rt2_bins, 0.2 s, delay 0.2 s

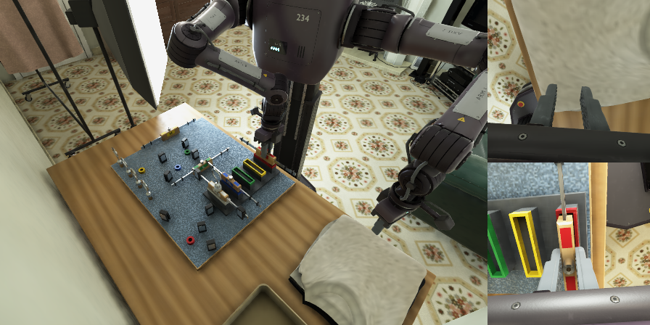R 252 8 845, 10 -1 -99, -95 28 -10, 15. L 427 432 926, 0 0 -100, 85 -53 0, 28. Base. Camera 913 281 1542, -60 -34 -73, -49 87 0

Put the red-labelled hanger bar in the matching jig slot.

0 128 128 126 128 133 128 255 128 128 128 128 128 128 190 128 128 128
